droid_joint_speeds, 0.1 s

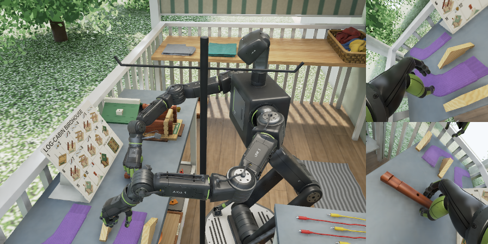R joints 79 8 -91 57 102 -48 -33, 574 66 18, -1 1 -100, 29 96 1, 36, tips 15 21 124, 24 72 125, 6 72 125, -10 40 66, -22 39 59. L joints 79 54 -67 62 82 -63 -14, 630 423 135, 1 6 -100, -95 30 1, 36, tips 15 -22 125, 23 -72 125, 6 -73 126, -10 -40 66, -22 -39 59. Torso joints 383. Base. Camera 492 1121 942, -10 -84 -53, -99 14 -3

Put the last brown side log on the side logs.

[0.00, 0.00, 0.00, 0.00, 0.00, 0.00, 0.00, 0.70, 0.000, -0.020, 0.000, 0.000, 0.040, 0.000, 0.000, 0.050, 0.000, 0.000, 0.000, 0.000, 0.000, 0.000, 0.000, 0.00, 0.00, 0.00, 0.00, 0.00, 0.00, 0.00, 0.63, 0.000, 0.000, 0.000, 0.000, 0.000, 0.000, 0.000, 0.000, 0.000, 0.000, 0.000, 0.000, 0.000, 0.000, 0.000, 0.000, 0.000, 0.000, 0.00]
